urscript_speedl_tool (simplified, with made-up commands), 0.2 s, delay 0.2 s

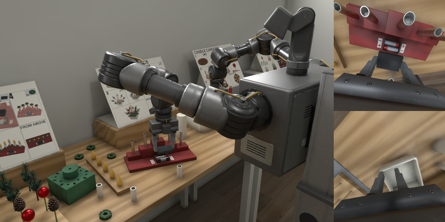R 248 541 1400, 0 100 -1, -94 0 -35, 30. L -21 557 1040, -1 100 0, 94 1 33, 64. Base. Camera 1432, -1 36 93, 100 2 0

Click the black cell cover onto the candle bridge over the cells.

right: speedl(in_tool([0.000, 0.000, 0.000, 0.00, 0.00, 0.00]), a=5)
right: rq_move(186)
left: speedl(in_tool([0.077, 0.014, 0.067, 0.26, 0.24, 0.02]), a=5)
left: rq_move(129)
set_base([0.000, 0.000, 0.00])
